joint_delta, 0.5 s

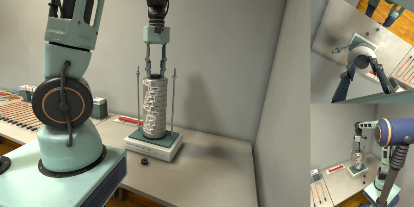R joints 48 11 46 98 -8 74 -39, 459 -55 367, 0 1 -100, -63 78 0, 47. Torso joints 345. Base. Camera -240 -299 465, 90 31 -31, 33 -94 2

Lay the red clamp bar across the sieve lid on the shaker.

R500500500501500499500518
